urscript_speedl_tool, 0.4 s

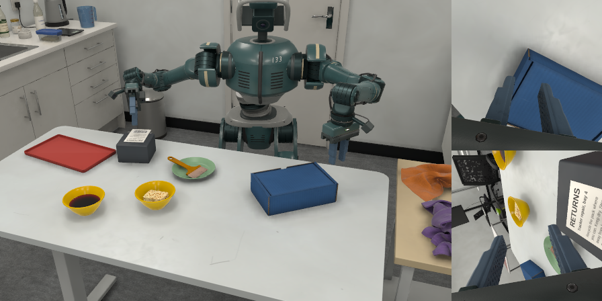R -351 647 1524, 12 47 -88, -7 88 46, 52. L 330 659 1205, -1 100 0, -85 -1 -52, 30. Base. Camera 811, -1 46 89, 100 2 0

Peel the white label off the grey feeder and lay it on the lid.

speedl(in_tool([0.000, 0.000, -0.001, 0.00, 0.00, 0.00]), a=5) # right
rq_move(134) # right
speedl(in_tool([0.000, 0.000, 0.000, 0.00, 0.00, 0.00]), a=5) # left
rq_move(186) # left
set_base([-0.011, 0.118, -0.488])
